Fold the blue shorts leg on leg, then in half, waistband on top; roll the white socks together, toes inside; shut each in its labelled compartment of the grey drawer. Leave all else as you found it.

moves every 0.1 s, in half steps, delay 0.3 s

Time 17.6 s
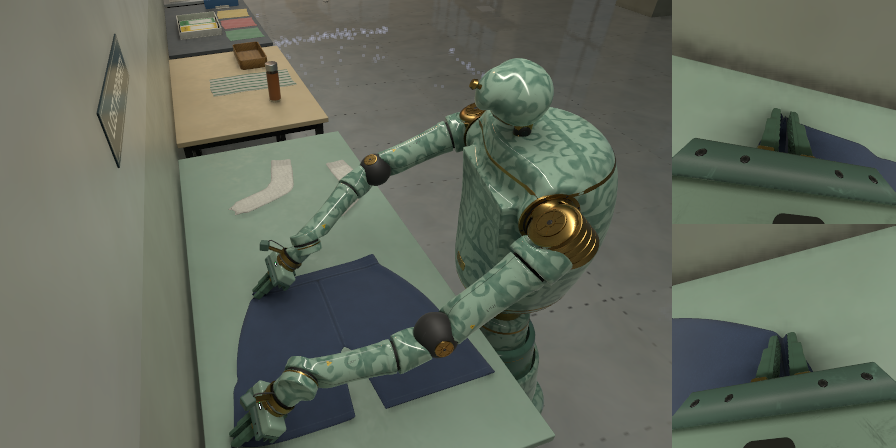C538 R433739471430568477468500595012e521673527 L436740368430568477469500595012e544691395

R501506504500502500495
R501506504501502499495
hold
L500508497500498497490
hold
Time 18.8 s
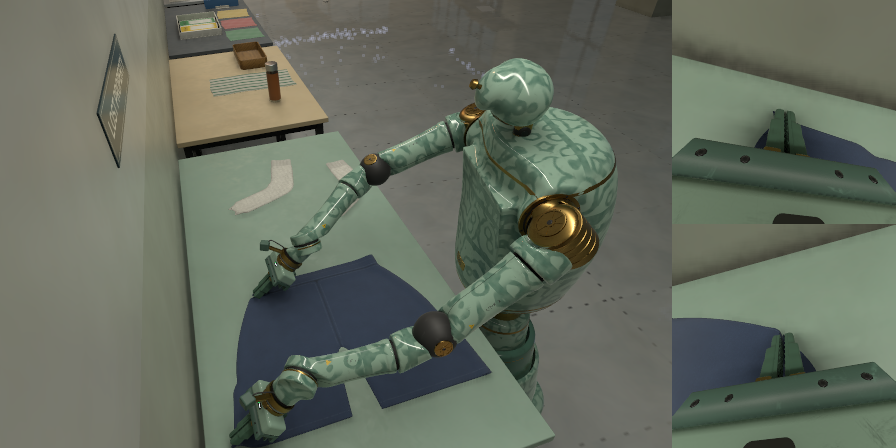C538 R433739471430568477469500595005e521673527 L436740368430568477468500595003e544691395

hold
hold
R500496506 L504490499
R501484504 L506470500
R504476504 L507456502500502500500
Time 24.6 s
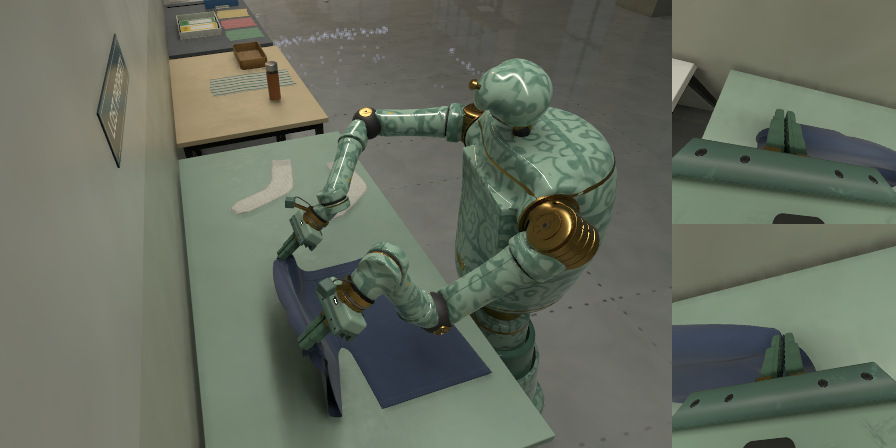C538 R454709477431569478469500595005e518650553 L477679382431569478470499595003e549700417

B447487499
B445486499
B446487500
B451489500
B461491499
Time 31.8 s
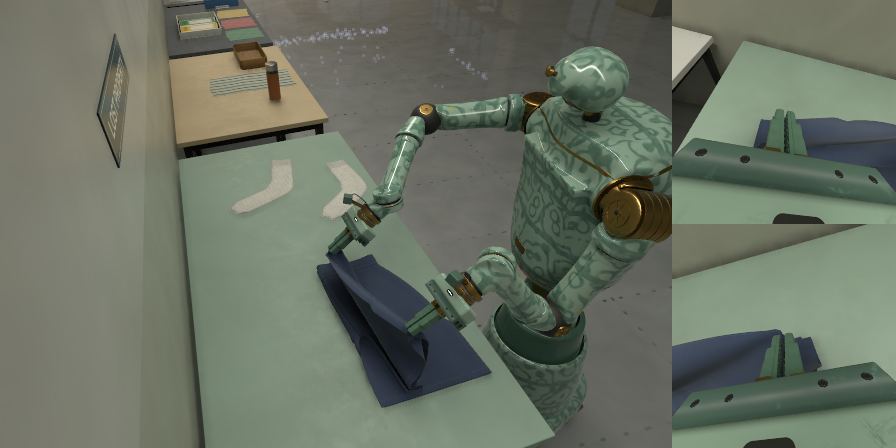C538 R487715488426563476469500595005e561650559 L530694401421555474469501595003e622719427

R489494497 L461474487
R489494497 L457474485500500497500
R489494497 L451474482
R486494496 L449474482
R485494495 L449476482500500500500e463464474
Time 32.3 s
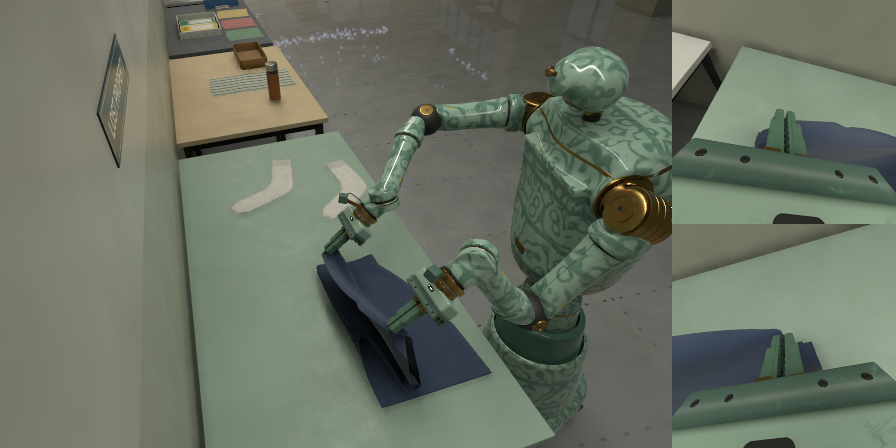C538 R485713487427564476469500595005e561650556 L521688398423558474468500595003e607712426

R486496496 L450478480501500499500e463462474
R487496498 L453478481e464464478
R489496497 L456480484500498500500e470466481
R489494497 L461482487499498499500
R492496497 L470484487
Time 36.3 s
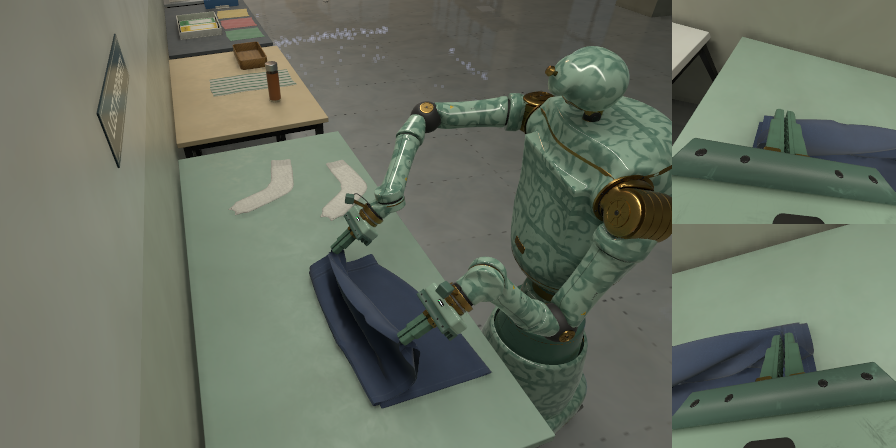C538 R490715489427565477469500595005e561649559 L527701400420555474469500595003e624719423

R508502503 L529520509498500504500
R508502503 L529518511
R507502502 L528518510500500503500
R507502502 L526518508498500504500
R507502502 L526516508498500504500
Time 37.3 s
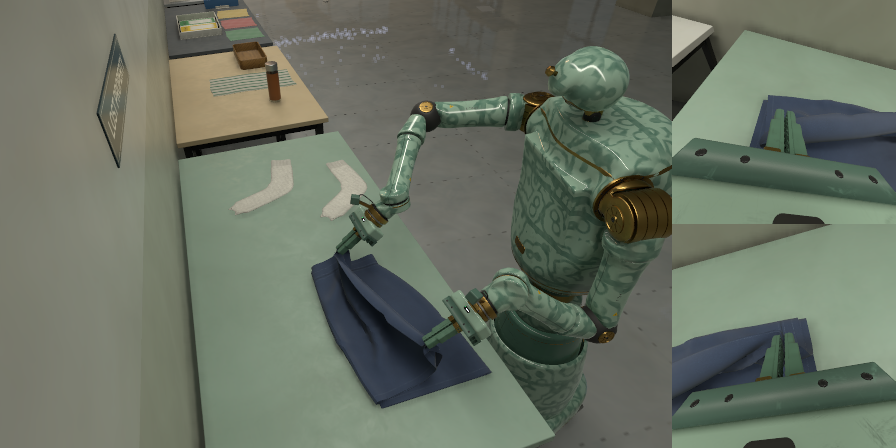C538 R493717490427565477469500595005e561650562 L543712405417549472469500595003e649723425

hold
hold
L501500499
hold
hold
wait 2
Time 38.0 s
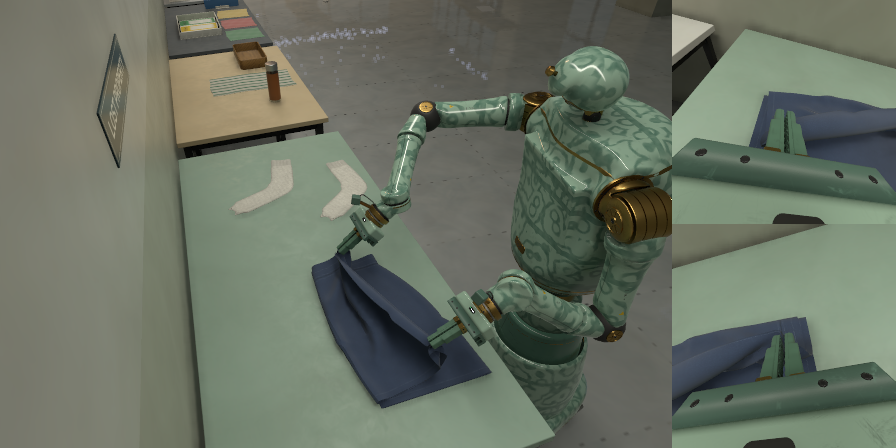C538 R494717490427565477469500595005e561650562 L545713405417548472469501595003e654723425

R503498500 L503500500
R507502502 L511504503
R511504503501500499500 L519508507
R515506505500500497500 L526512508
R515506505 L528512510501500501500
R517508507 L528514510
R517508507501502499500 L529516509
R517508507502502496500 L531514510
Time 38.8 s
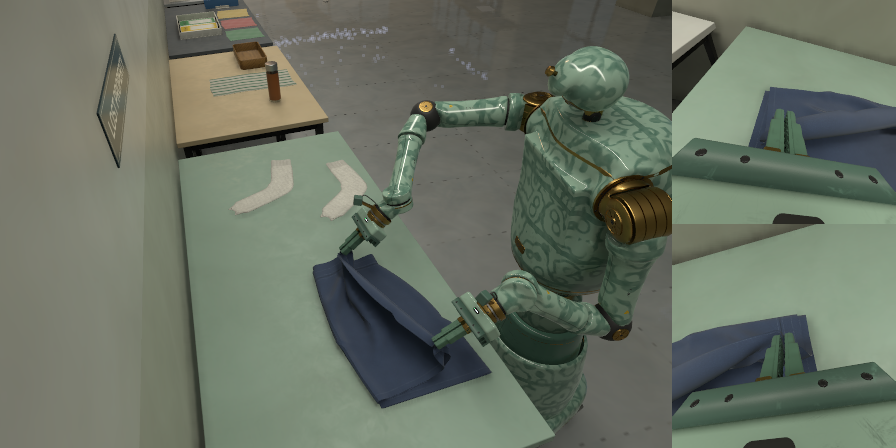C538 R496718491428565477469500595005e561650563 L549715407417548472469501595003e659722426

R515508505 L531514510
R515508505e499488499 L529514509499502501500
R517508507501500499500e497482494 L528514507
R515506505e499482496 L527512506500500500500
R512506505500502497500e499484493 L524510505
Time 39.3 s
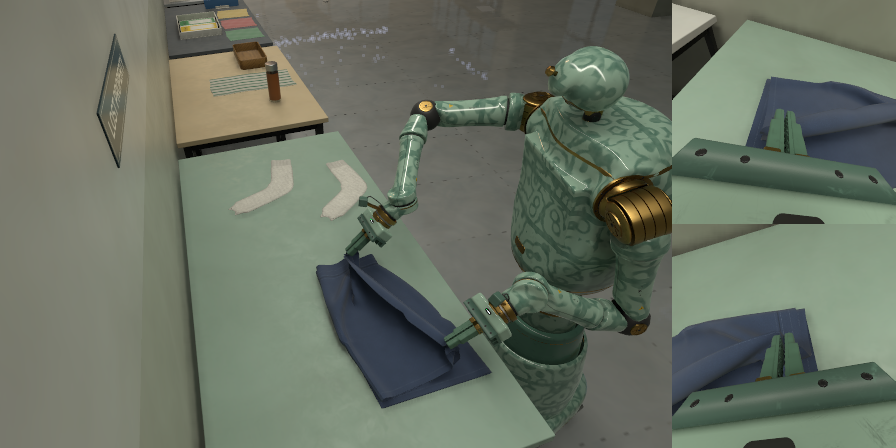C538 R500721492429567477469500595005e562650565 L557720409416547472469500595003e670720428

Re500488497 L514506504
hold
L501500499
hold
R500498503
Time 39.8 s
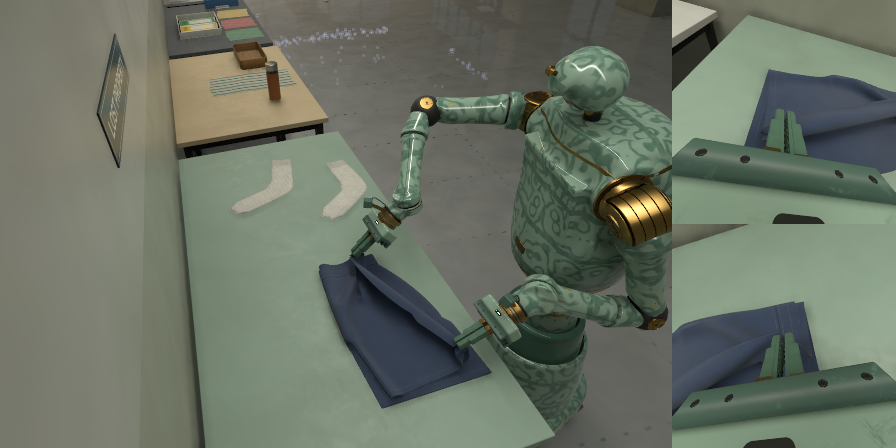C538 R504723493431568477469500595005e561646563 L563723411416547473469500595003e678717429

R500498503501500501520 L501500499500500500522
hold
R501498499500500500500
hold
R501498499500500500527 L500498500500500500527
hold
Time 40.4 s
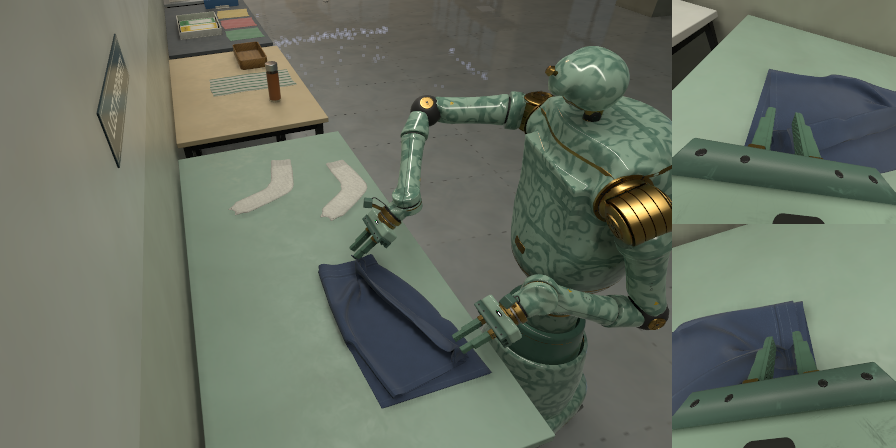C538 R504723494430568478469500595025e561646563 L563723411416547473469500595025e679717429

R503496500500500500504 L501498501500500500504
R506494503 L503500500502500493500
R508494503502500496500 L503502497505500485500
R510494505502500493500 L503500497507500478500
R511490506502500493500 L506498495507498475500
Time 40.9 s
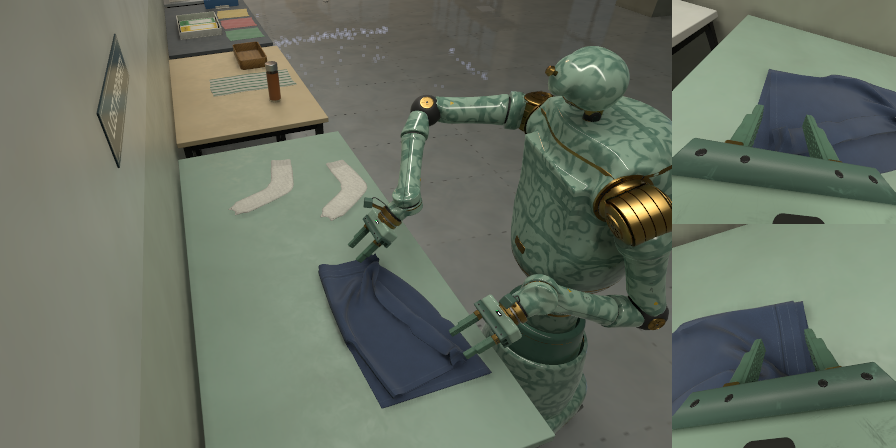C538 R504722493430568478469500595056e561646563 L563723411416547473469500595056e679717429

R515486511503500494500 L507494493507498475500
R518486511503500494503 L508490490508500474503
R516484512502500493500 L508488488509500471500
R516484512502500493500 L508488488507500472500
R511486509502500496500 L506490492505500482500e445506493
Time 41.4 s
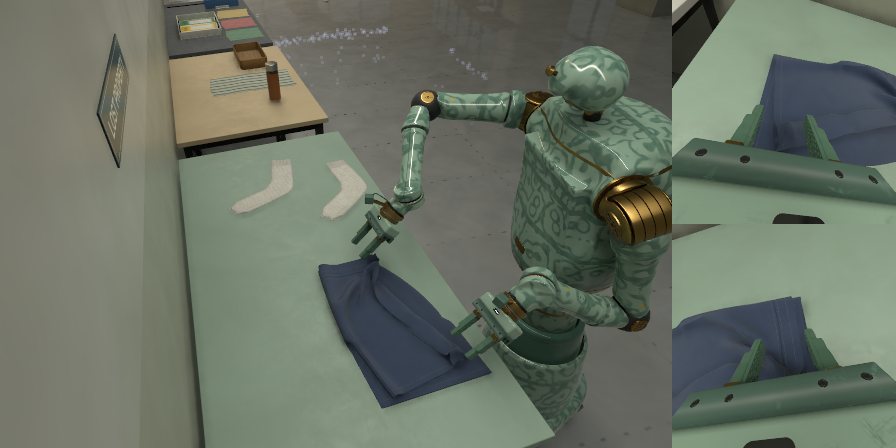C538 R507720495434572479469500595056e562642565 L564723410427564476469500595056e668720431

L503496497503498492500e487502441
Le509496414
Le513490404
R500500500 L501500501e512484403
Le508476404
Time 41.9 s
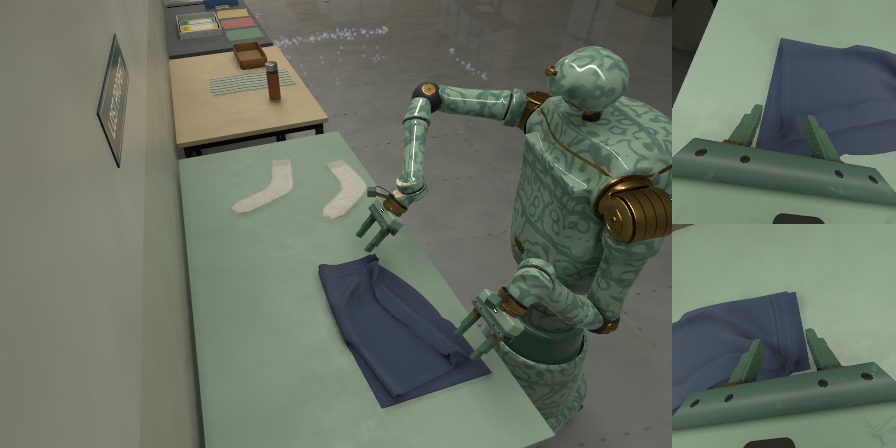C538 R510717498437575480469500595059e563638568 L565720408440578480469500595059e654723429

L501500501501502499500e504468402
Le499462404
Le494456406
Le489450410
Le485444414
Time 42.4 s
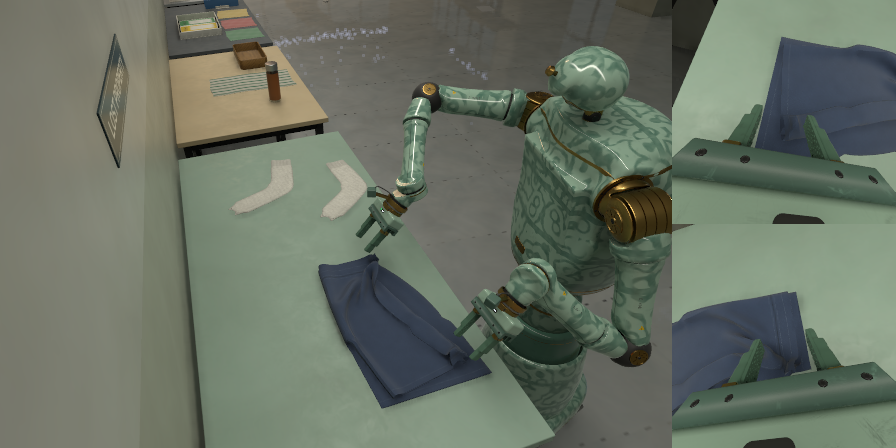C538 R510717497437575480469500595059e563638568 L566720408441578480469500595059e656717402

L501500501e480438418
R501498501501500499500 L504500499500502497500e477440429
R504492507503498494500 L507494493505500488500e474454453
R507486510503494492500 L511488485508500479500e471460464
R506484516505490490500 L511484477507500478500e478460466
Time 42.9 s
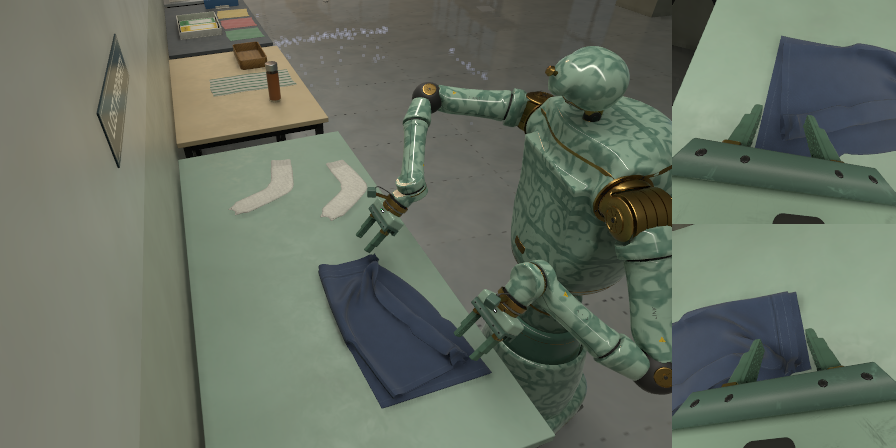C538 R510717497437575480469500595059e562638568 L566720408440578480469500595059e653703378

R505486520505488488500 L511484471505500479500
R503484524506486486500 L512482465507500481500
R501484528508486488500 L513482458507500481500
R498484531506488489500 L514482453507500481500
R497484532505488488500 L512482451507500481500e507450472
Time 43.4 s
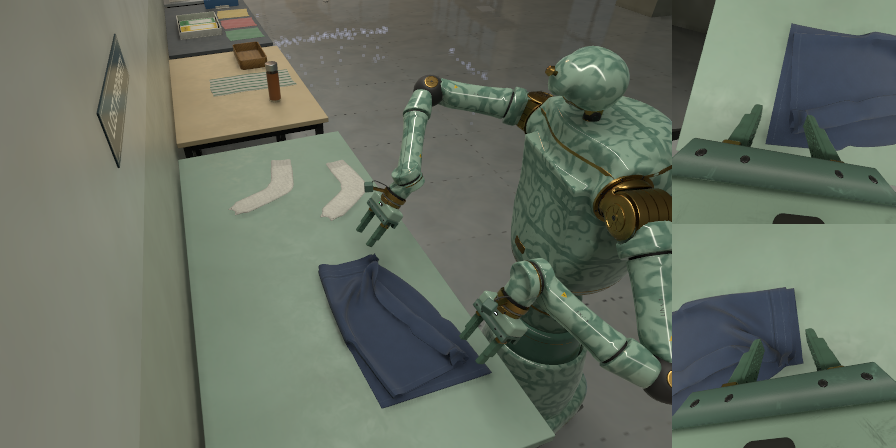C538 R511714501445581479463499593059e564633571 L568717403454587484469501595059e647691367

R495484534503488489500 L512480451505500482500e507456478
R495484534503488489500 L513482448505500482500e509458481
R494484535505488490500 L514482447504500483500e509460483
R497486530505490490500 L514482453504500486500
R498492518 L507490472
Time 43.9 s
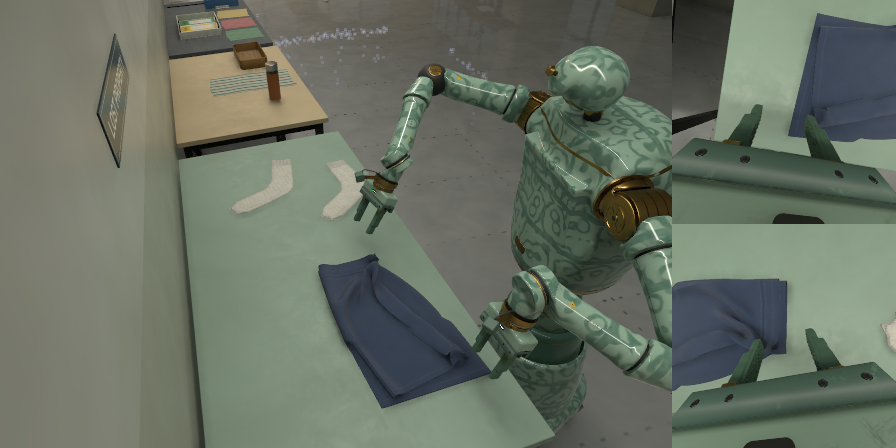C538 R511710509457587477451499587059e567627577 L572712390470595490469500595059e648677359

L502496490500500497500
hold
hold
L501500501
hold
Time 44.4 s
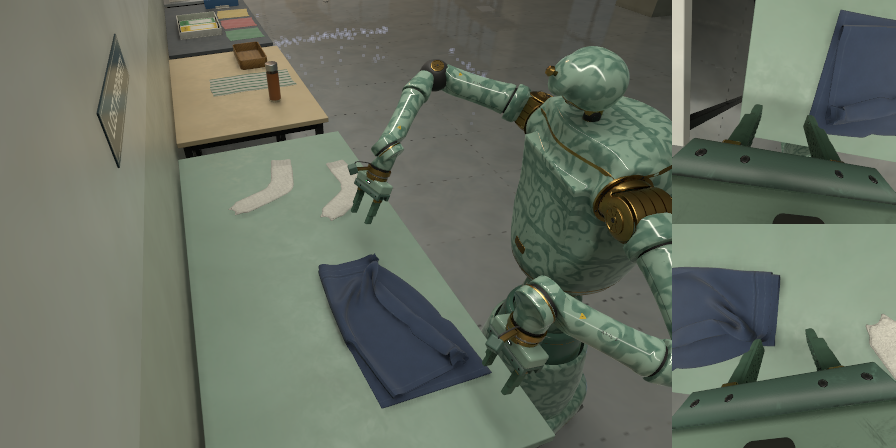C538 R510707515464590477446500584059e569626580 L574709381480598494469500595059e650670357

L501500501
L501502501
hold
hold
hold
B502500505
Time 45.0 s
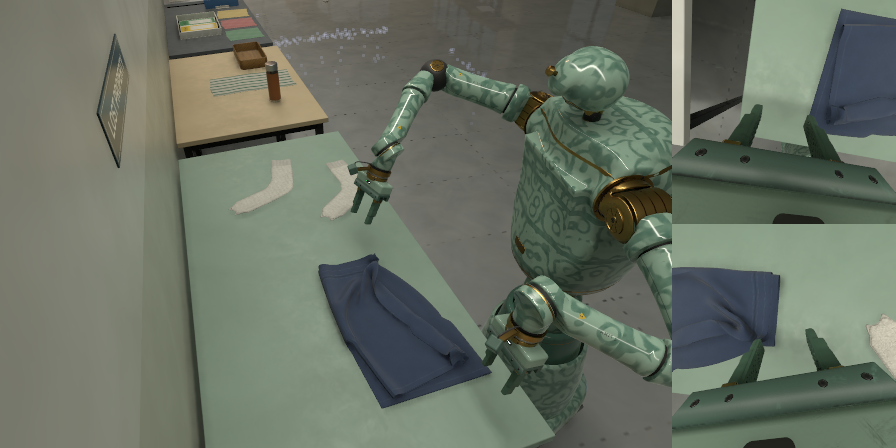C538 R510707515464590477446500584059e569626580 L574710381480598494469500595059e650670357

B507502518
B512504533
B517505545
B520505551
B520505551
R501498501 B518505546
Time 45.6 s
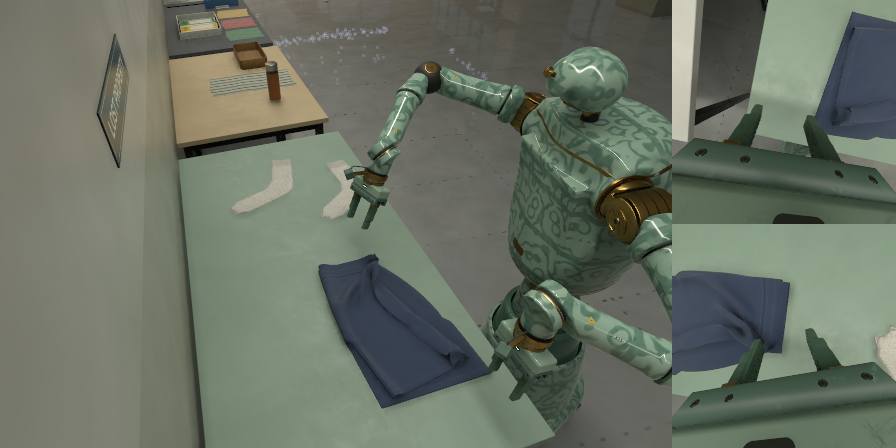C538 R507707509465590475442500582059e561626574 L577709377480598493466500594059e655670355

B513504535
B507502519
hold
hold
L501498501
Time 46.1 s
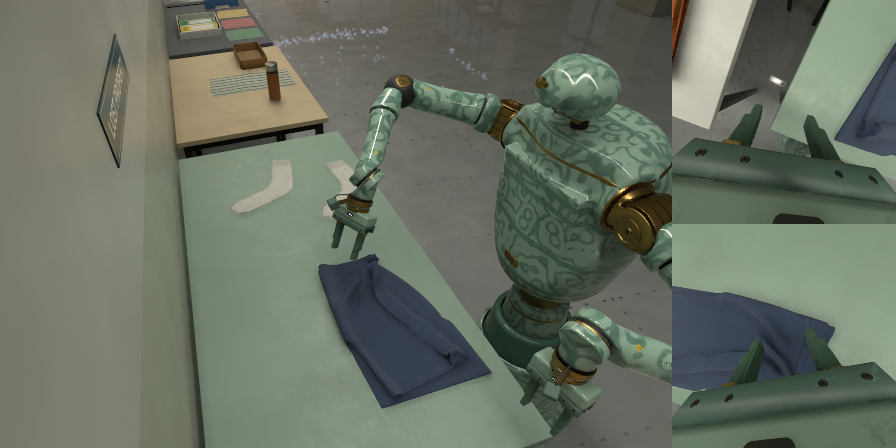C538 R496707475470591469428500569059e539626552 L590710358482598489448500586059e670670353

hold
hold
hold
R501500501500500500503 L497498506500500500503
R508500500503502497500 L479500522501500499500
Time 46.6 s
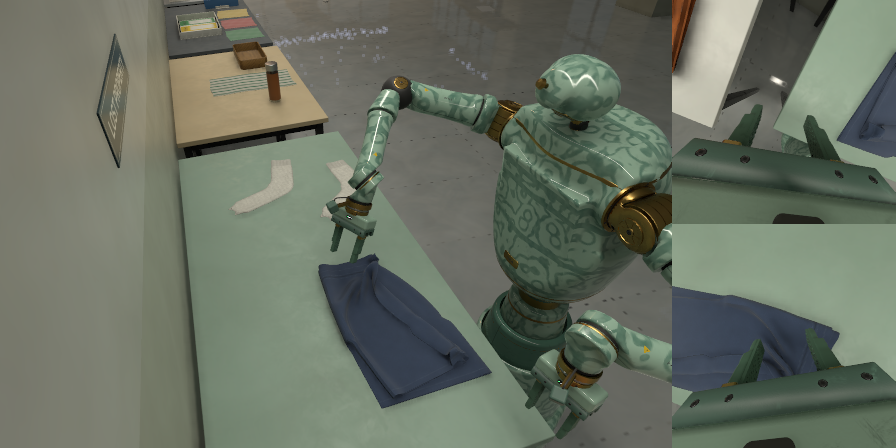C538 R496707473471590469427500569059e538626550 L591710358482598489448500585059e670670353

R518500500506506495500 L463502539503498497500e447500489
R521502500506508492500 L454502547502496496500e429524496
R523506498506506492500 L449504551503498497500e422538506
R523508496506506492500 L448504553503498497500
R524508494508508490500 L449506554503498497503
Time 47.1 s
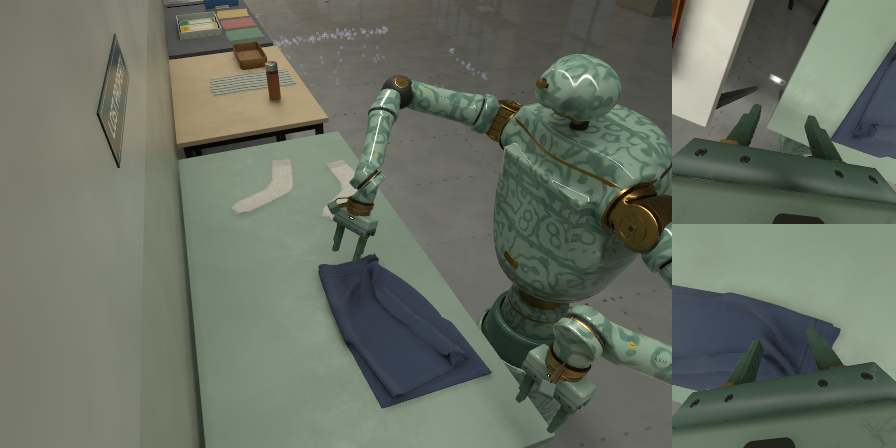C538 R498707473471591471428500570062e538625549 L587710361483598489447500585062e664670351

R523510493508508490503 L450506555503498497500
R523512490508508490504 L450508558504498496500
R523514487508508490500 L452510557504498496500e426522526
R522516486508508490500 L452512557503500497500e430522530
R522518486508508490500 L456514559503500497500e435518532
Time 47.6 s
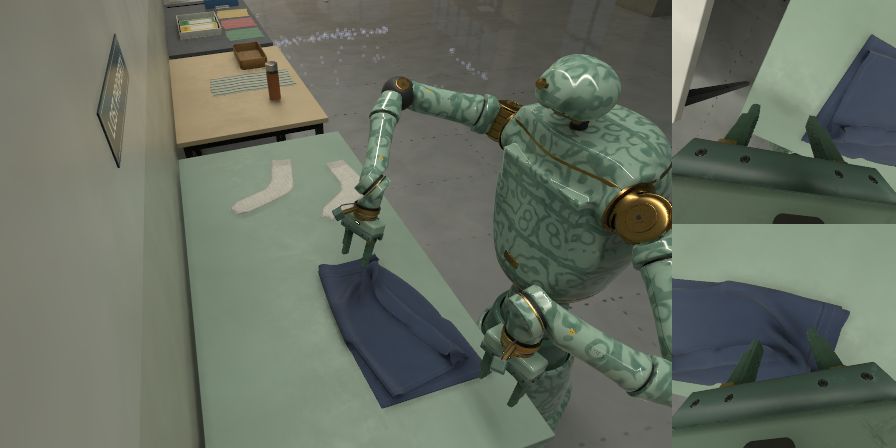C538 R504709472478595479434501575065e538624544 L571711377487599492445500584065e642678354

R522518483508508490503 L459516556503498497504e440514532
R519520480508508490500 L462516556504498496500e444514534
R517522480508508490500 L463518555504498496500e447514537
R515522481506506492500 L466518555503498497500e454514539
R514522479506506492503 L469520555503498497503e458516540
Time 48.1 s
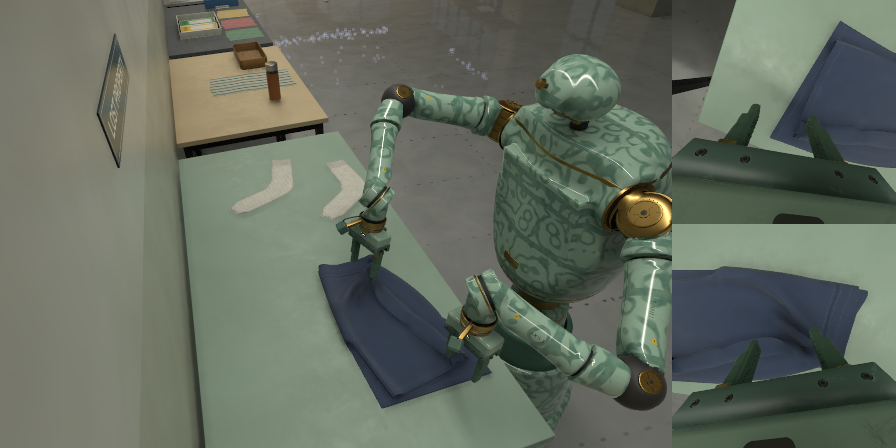C538 R510714468486598488440501580069e537626535 L558715393492600494444500583069e623683361

R514526477506506492500 L473524551503498497500e464518541
R513534475505504493500 L476532548503498497500e471522542
R510540472505504493500 L476538546503496497500e478528544
R511544471505504493503 L479544543503496497503e483532547
R511546471503502494500 L484548539503498497500
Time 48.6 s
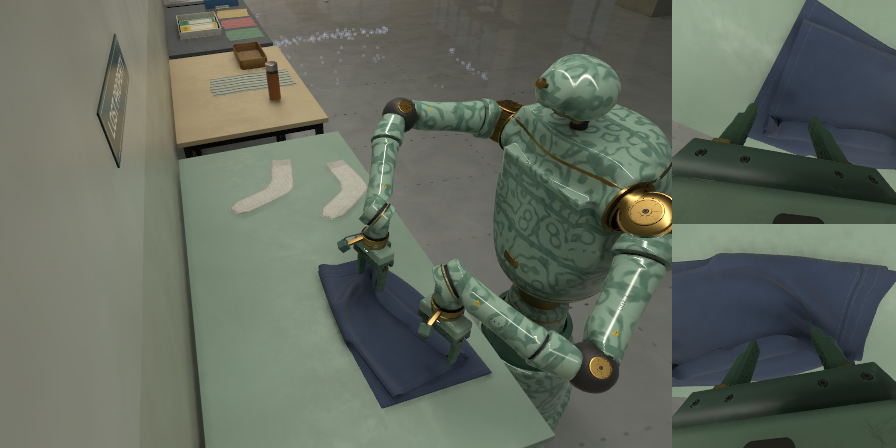C538 R514721462494600495446501584072e537632525 L549721408497600497443500582072e610687372

R511544474503502497500 L487546536503498497500
R508526485501502499500 L492528521
hold
R503500500
hold
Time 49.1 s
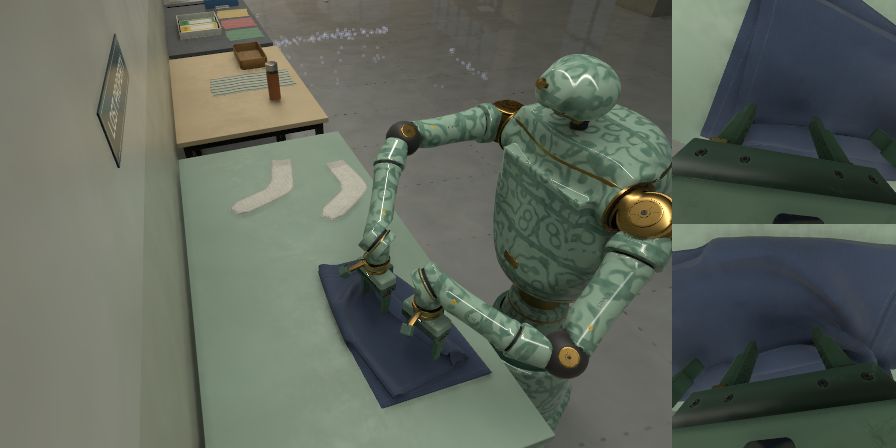C538 R517733454500600500448500586075e539643513 L543733420501600500440501580075e605694385

hold
R500498500
hold
R499498499 L501498499
hold
L500498500
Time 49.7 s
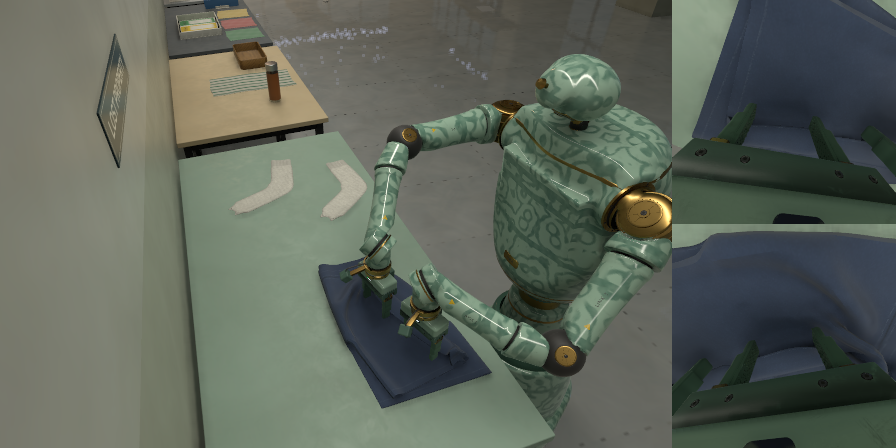C538 R518735453500600500449500586075e539644512 L543735421500600500440500580075e605695385

L500498500
L500498500
R501502501 L500504500
R501510501 L500512500
R501516501 L501518501
R503518500 L503520500
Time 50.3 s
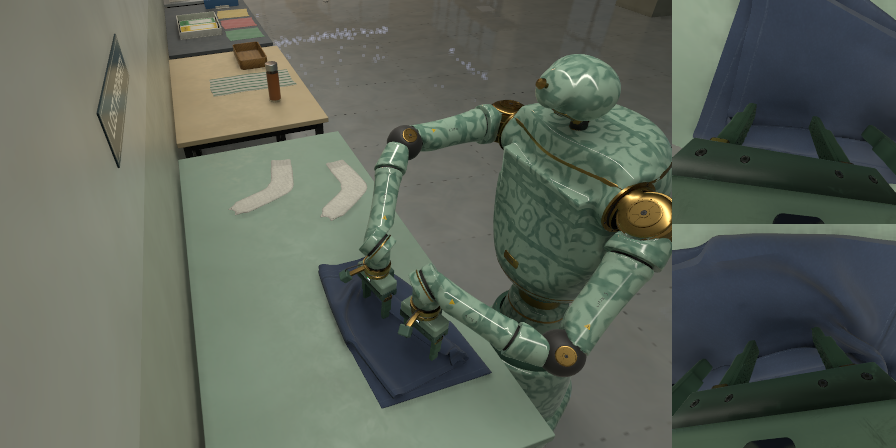C538 R517734453500600500449500586075e539644512 L543734420500600500440500580075e605695385

R503512500 L503514500
L501506501
R500500500
hold
L500498500
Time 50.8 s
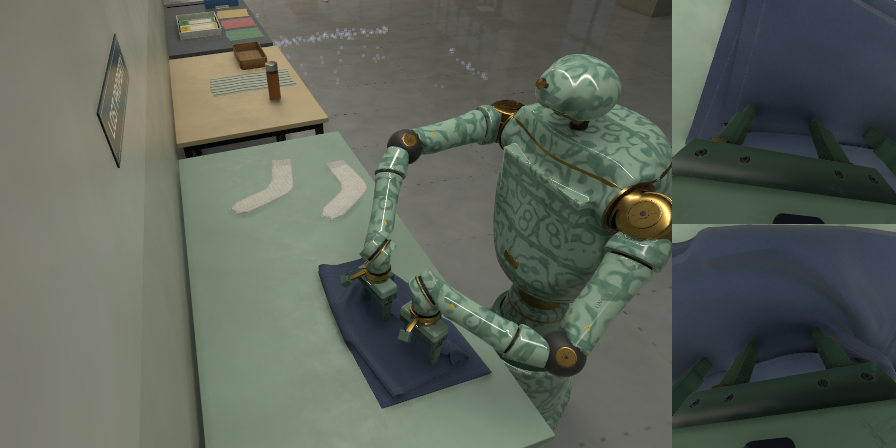C538 R518738453500600500449500586075e539647512 L543739420500600500440500580075e606697386

hold
L500500500
R501500501
hold
L501500501
R500500500 L501502501
R500502500
hold
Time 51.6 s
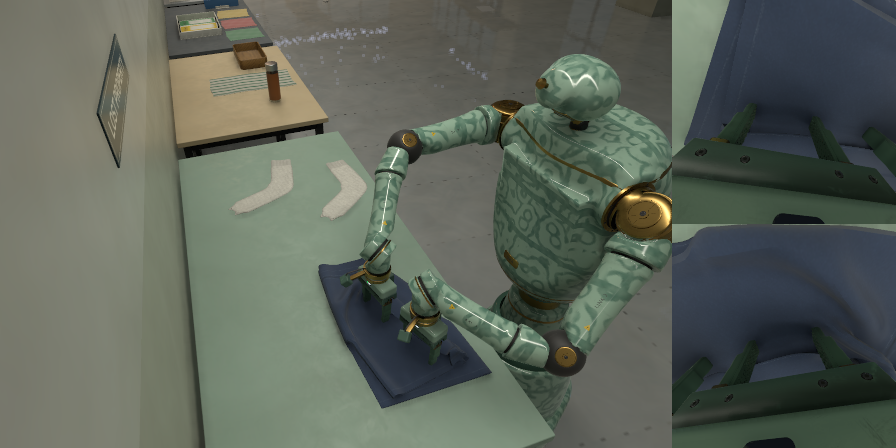C538 R518739453500600500449500586075e539647512 L543739420500600500440500580075e606697387

L501500499
L501502499
R501500499
hold
R501500501 L501500501
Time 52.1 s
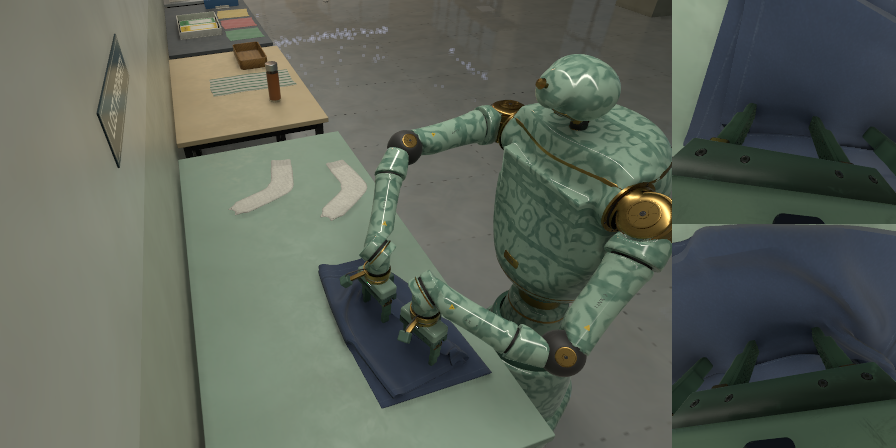C538 R518739453500600500449500586075e540647512 L543740420500600500440500580075e606697387

R501500501 L501502501
hold
R500500500
L500500500
hold
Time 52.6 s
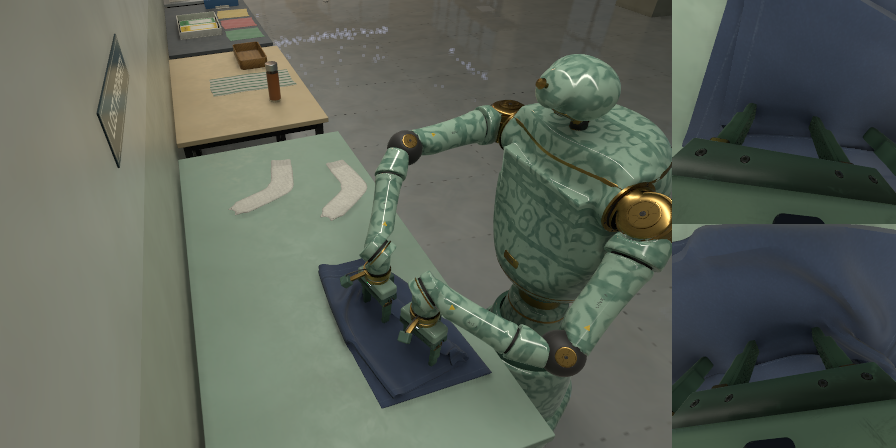C538 R518739453500600500449500586075e540647511 L543740420500600500440500580075e607698387

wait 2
R500502500 L501502501
hold
R503502500
L500502500
hold
R500502500
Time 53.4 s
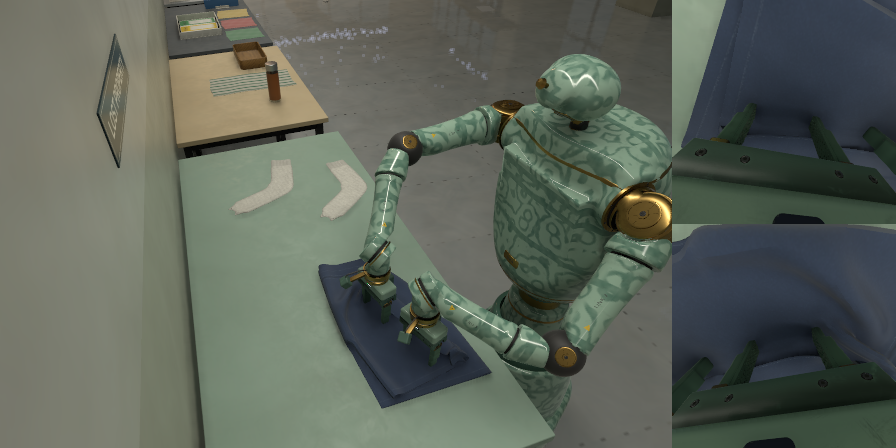C538 R517740453500600500449500586075e540648511 L543741420500600500440500580075e607698387

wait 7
R500502500
hold
hold
hold
hold
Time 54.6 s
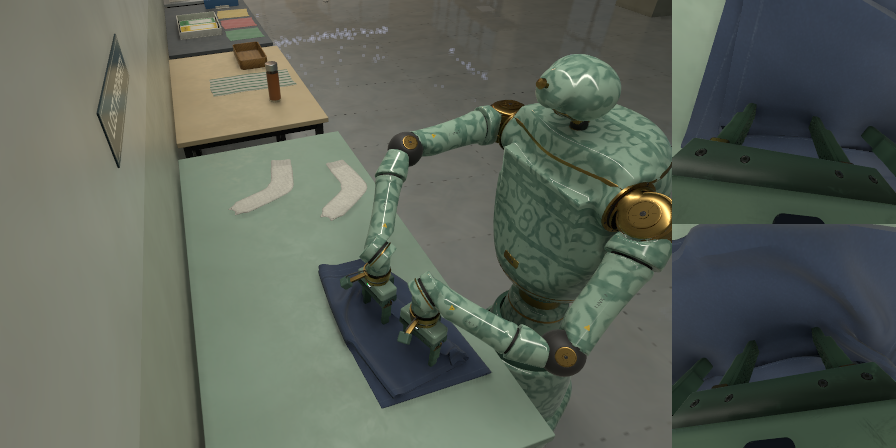C538 R518740453500600500449500586075e540648511 L543741420500600500440500580075e607698387

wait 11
L500498500
R501498501 L503496500
R506498503 L507498502
R511498506 L511500503
R514498509 L515500505
R516498512 L517500507
R516500512 L518500505
R519500512 L521498505
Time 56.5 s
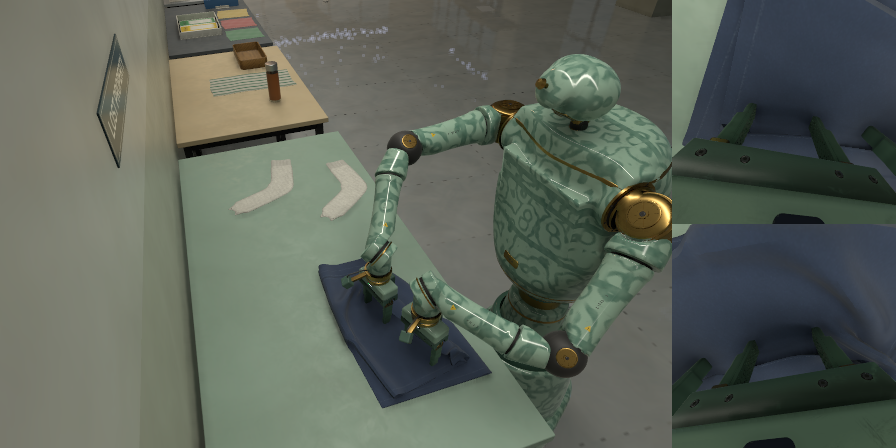C538 R519740454500600500449500586075e539648512 L544740421500600500440500580075e607698386

R519500512 L522498507500500500500
R518500514 L521500508
R521498514 L519500507
R521498514 L521500505
R521500514 L522500507
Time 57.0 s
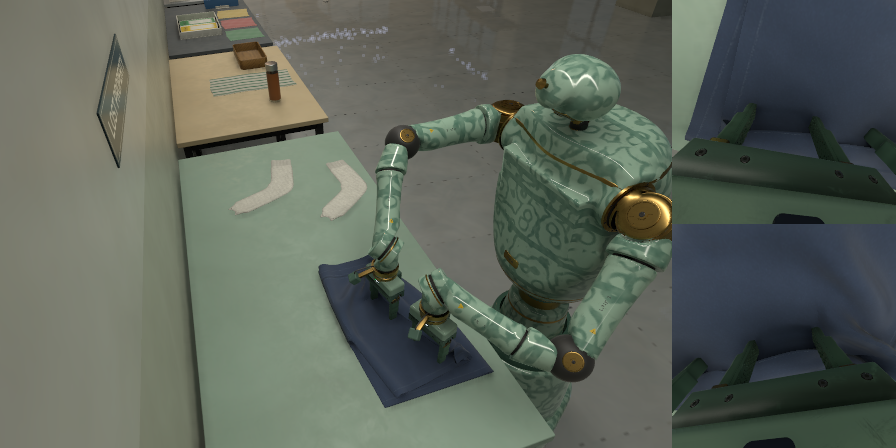C538 R523740457500600500449500586075e538645515 L549740422500600500440500580075e610698384

R521500514 L522500507
R519500512 L521500505
R518500514 L519500507
R518500514 L519500507e510508499
R516500512 L519500507
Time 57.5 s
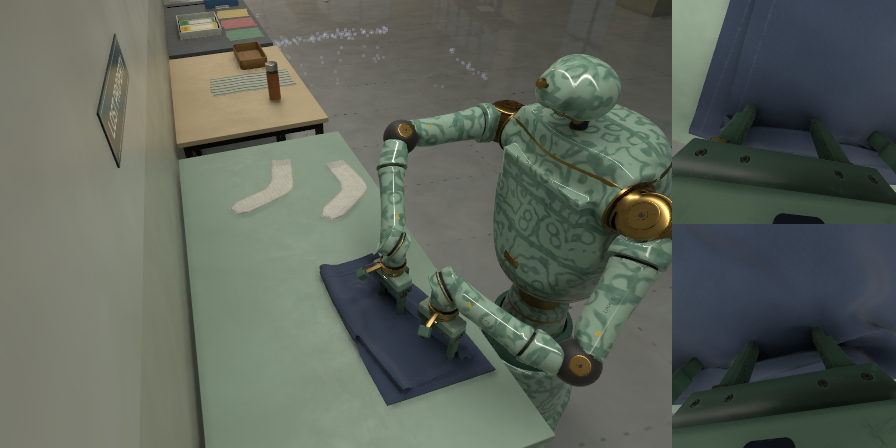C538 R528740460500600500449500586075e537643519 L554740424500600500440500580075e613699382

R518500511 L517500507
R517500509 L514500504
L510500502
R503500503
hold
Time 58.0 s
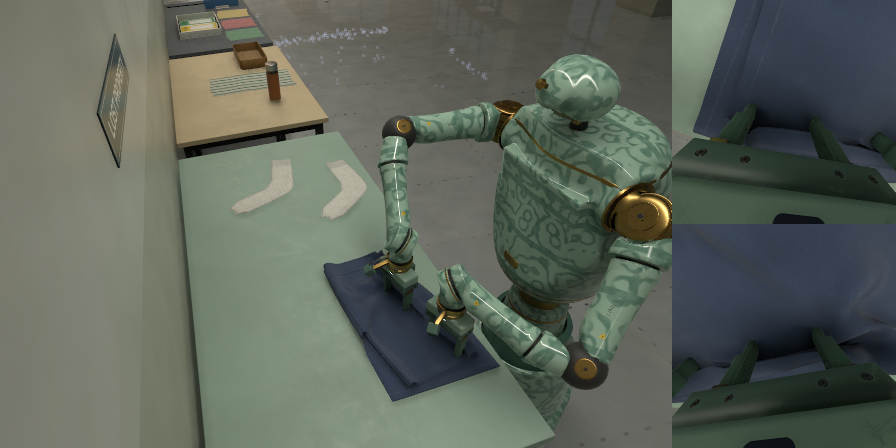C538 R533740463500600500449500586075e537641521 L560740426500600500440500580075e616700381

hold
R501496501 L501496501
R501492501 L501492501
hold
hold
R507500505 L507498502
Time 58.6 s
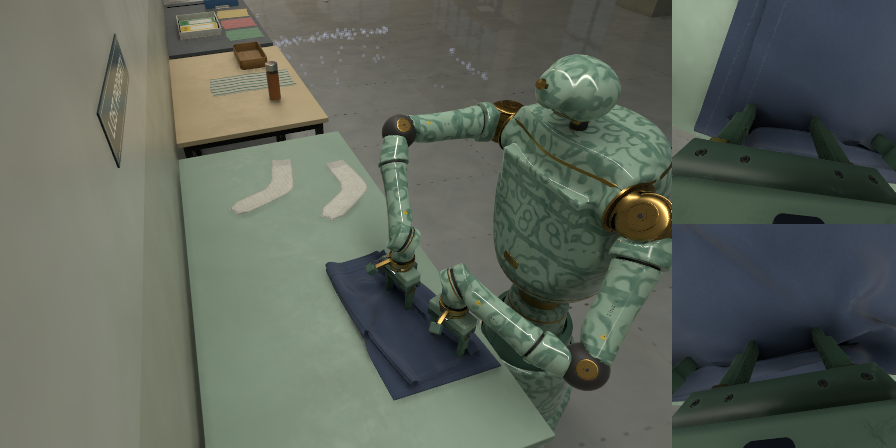C538 R534740464500600500449500586075e537641521 L561740426500600500440500580075e616700381

R512500508 L514498504
R515498511 L518500505
R515498511 L518500505
R517500509 L517500507
R518500511 L518500505
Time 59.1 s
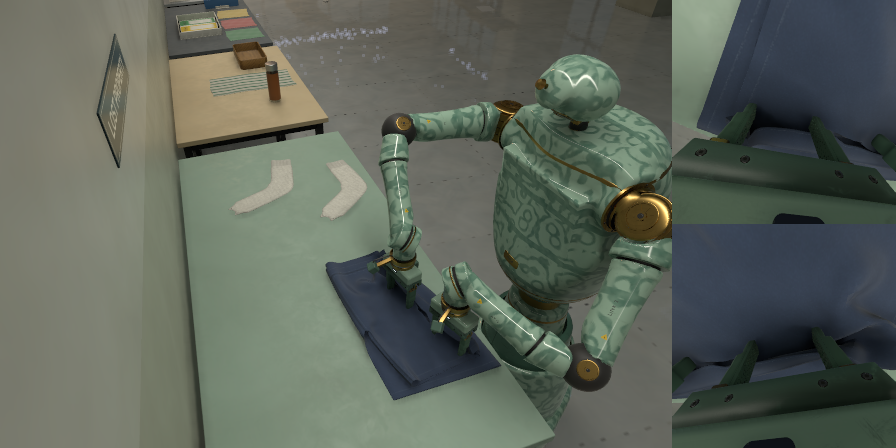C538 R535739465500600500449500586075e537640522 L562739427500600500440500580075e616700380

R516498512 L519498507
R519498512 L519498507
R519500512 L519500507
R516500512 L519500507e511506501
R518498511 L519500507
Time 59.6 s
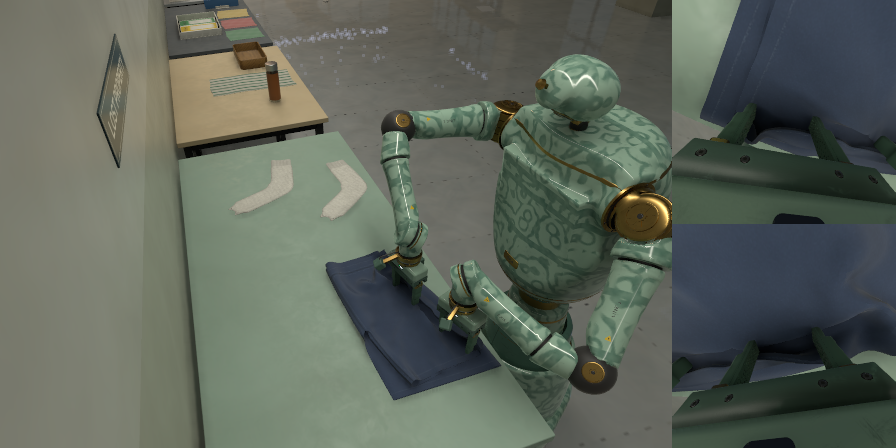C538 R540739468500600500449500586075e536639524 L567739428500600500440500580075e618700378

R519498512e498504510 L519500507
R519500512e496510517 L521500505
R519500512e498508513 L522498507
R518500514e498502513 L521498508
R519500512 L519500507
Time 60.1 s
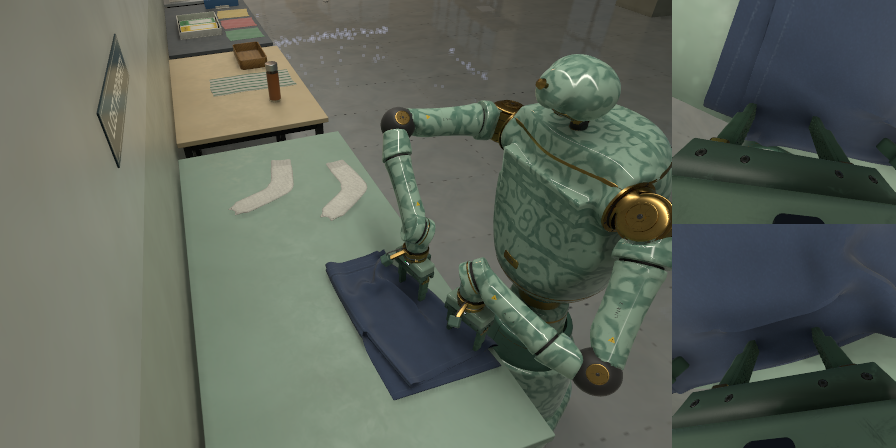C538 R544739471500600500449500586075e536638526 L572739430500600500440500580075e621701378

R519500512 L518500505
R518498511 L520500504
R518498511 L519500507
R516498512 L519498507
R515500511 L518498505
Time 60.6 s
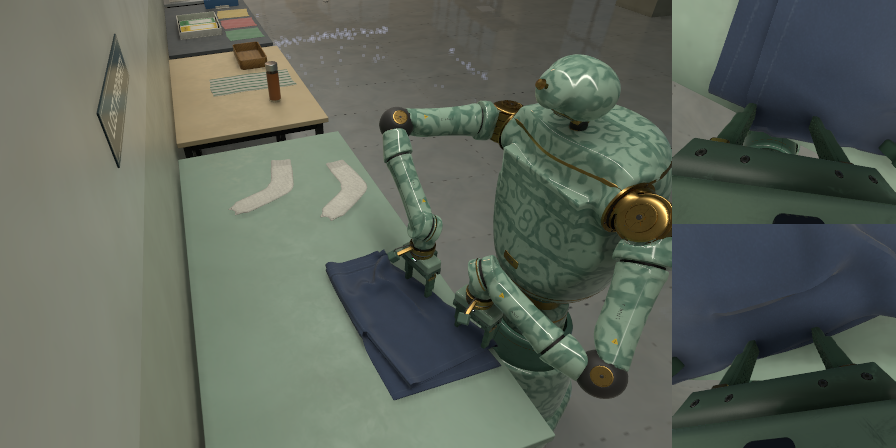C538 R549739474500600500449500586075e535639529 L577739431500600500440500580075e623701377

R517500509 L517500507
R517500509 L515500505
R514500509 L515500505
R508500506
L504500502
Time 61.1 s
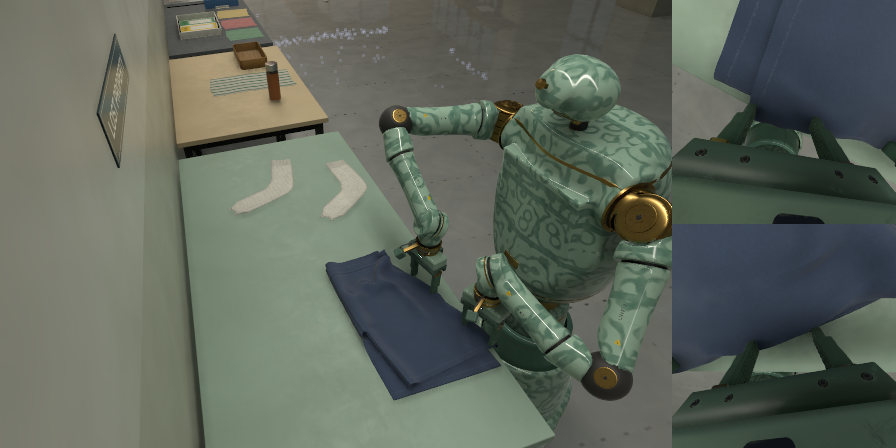C538 R554739478500600500449500586075e535638530 L583739433500600500440500580075e625701376

hold
hold
R501472501 L502472496
R500446500 L502446493e463450471
R499440501 L503440489500502500500e464442466
